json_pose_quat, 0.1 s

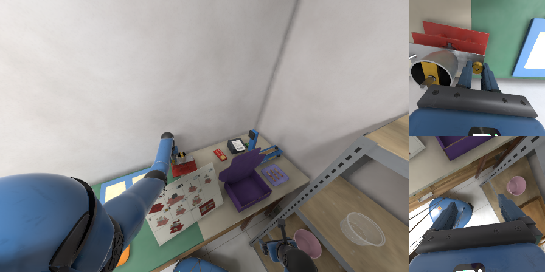R 319 -215 1038, 41 0 -91, 38 -91 17, 94. L 618 428 971, 0 0 -100, -56 83 0, 24. Base. Camera 111 26 1764, 70 23 -67, 31 -95 0
{"right": {"position": [0.319, -0.215, 1.038], "rotation": [0.047, 0.955, 0.209, 0.203], "gripper": 0.094}, "left": {"position": [0.618, 0.428, 0.971], "rotation": [0.001, -0.291, 0.957, -0.001], "gripper": 0.024}, "base": [0.000, 0.000, 0.000]}

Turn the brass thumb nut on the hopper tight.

{"right": {"position": [0.318, -0.216, 1.039], "rotation": [0.047, 0.955, 0.209, 0.204]}, "left": {"position": [0.615, 0.427, 0.972], "rotation": [0.000, -0.059, 0.998, -0.001], "gripper": 0.013}}
